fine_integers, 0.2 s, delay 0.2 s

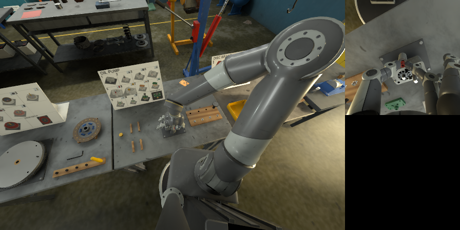R 322 199 79, 0 0 -100, 5 100 0, 8, tips 0 -16 176, 30 108 170, 0 15 178, -30 108 170. Base. Head 8 60. Camera 6 166 791, 50 7 -87, 14 -99 0
32176,19922,7923,-764,-31364,-5,770,0,-1613,17584,3034,10832,16957,0,1487,17780,-3034,10812,16975,0,0,0,1393,10466

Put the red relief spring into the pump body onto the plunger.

32097,19861,7659,-765,-31370,-7,0,0,-1385,17497,3034,10823,16964,0,972,17579,-3034,10804,16982,7,-2,0,1391,10450
